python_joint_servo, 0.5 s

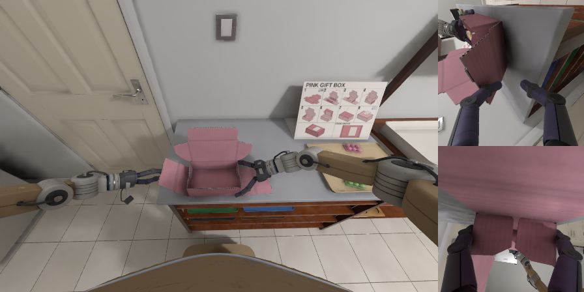R joints 58 32 -92 71 -27 27 -57, 417 -71 28, 3 84 -54, -100 -2 -9, 126, tips 0 -69 147, 0 79 142. L joints 59 64 -110 95 8 19 42, 409 249 58, 44 -76 -48, 0 54 -84, 32, tips 0 25 146, 0 -24 147. Torso joints 559. Base. Head 0 49. Camera 96 1 605, 66 0 -75, 0 -100 0
right.servo_j([1.016, 0.555, -1.612, 1.232, -0.471, 0.478, -0.989])
right.gripper.move(0.126)
right.move_thumb(0.000, -0.069, 0.147)
right.move_index(0.000, 0.079, 0.142)
left.servo_j([1.028, 1.122, -1.916, 1.651, 0.148, 0.339, 0.727])
left.gripper.move(0.032)
left.move_thumb(0.000, 0.025, 0.146)
left.move_index(0.000, -0.024, 0.147)
torso.move(0.559)
base.move(0.000, 0.000, 0.000)
head.move(0.002, 0.850)

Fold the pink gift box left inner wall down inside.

right.servo_j([1.016, 0.554, -1.613, 1.230, -0.470, 0.479, -0.990])
right.gripper.move(0.121)
right.move_thumb(0.000, -0.069, 0.148)
right.move_index(0.000, 0.075, 0.145)
left.servo_j([1.059, 1.151, -1.909, 1.770, 0.110, 0.228, 0.724])
left.move_thumb(0.000, 0.025, 0.147)
left.move_index(0.000, -0.023, 0.147)
